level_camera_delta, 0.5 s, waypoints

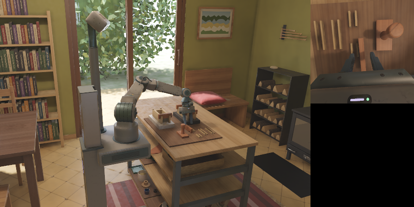R 258 786 1868, 12 95 -28, -92 0 -40, 42. Base. Camera 863, 0 32 95, 100 -1 0

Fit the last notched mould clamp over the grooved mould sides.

R499529503500500499500 B500500500
